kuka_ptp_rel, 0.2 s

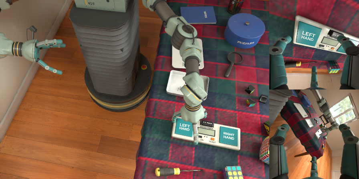R joints 95 46 -96 92 -31 69 143, 480 -62 277, -23 94 -25, 86 32 39, 142, tips 0 -82 147, 71 41 147, -71 41 147. L joints 83 43 -71 39 -145 106 97, 630 533 87, 11 13 -99, -73 68 1, 138, tips 0 77 146, 66 -38 146, -67 -38 147. Torso joints 254. Camera 1065 408 1045, -51 -13 -85, -19 98 -4

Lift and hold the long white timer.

L: PTP_REL {A1 -0.93, A2 -0.30, A3 0.71, A4 -0.82, A5 1.19, A6 2.80, A7 3.64}
L: GRIP(138.0)
